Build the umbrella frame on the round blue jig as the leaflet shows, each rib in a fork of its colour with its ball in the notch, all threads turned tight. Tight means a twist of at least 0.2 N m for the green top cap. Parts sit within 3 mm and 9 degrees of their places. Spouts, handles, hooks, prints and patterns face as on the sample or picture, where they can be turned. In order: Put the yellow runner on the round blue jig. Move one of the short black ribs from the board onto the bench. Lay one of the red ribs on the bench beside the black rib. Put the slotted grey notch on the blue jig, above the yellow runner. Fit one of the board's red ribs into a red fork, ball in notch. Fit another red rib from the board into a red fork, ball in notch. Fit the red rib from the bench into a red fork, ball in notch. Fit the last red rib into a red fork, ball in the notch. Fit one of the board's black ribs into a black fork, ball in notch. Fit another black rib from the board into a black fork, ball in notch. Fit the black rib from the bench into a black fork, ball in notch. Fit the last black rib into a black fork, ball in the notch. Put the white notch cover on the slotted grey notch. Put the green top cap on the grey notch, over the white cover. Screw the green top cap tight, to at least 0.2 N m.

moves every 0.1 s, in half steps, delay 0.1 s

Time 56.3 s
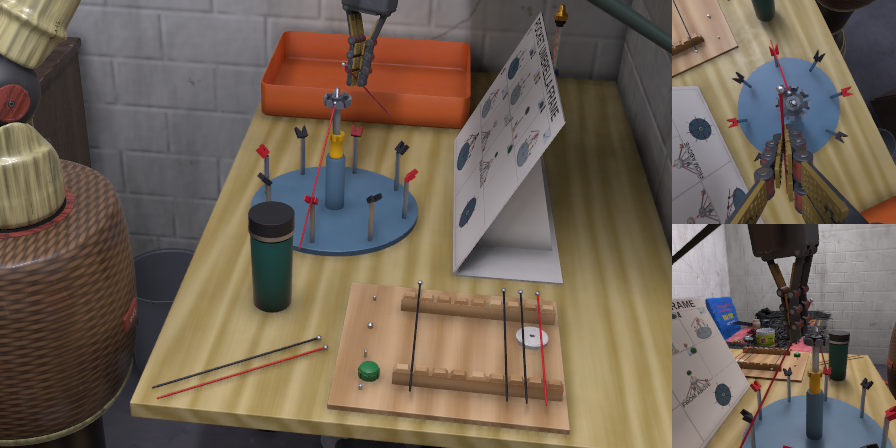C531 R515680676490597479409500542001e447571627

R478562531496474501500
R483542514499486501500
R492518503500494500500
R496504499
hold
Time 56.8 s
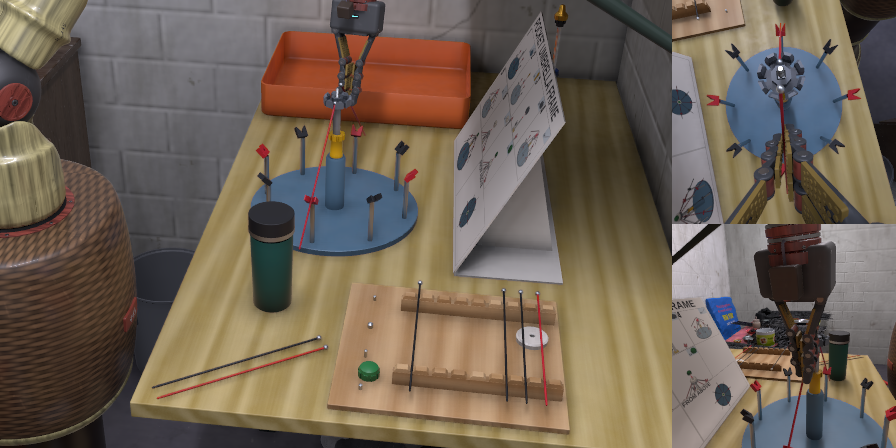C531 R512691681492597475404500529001e448577633

hold
R496502499
R496508496501502499500
R494512494
R497512494
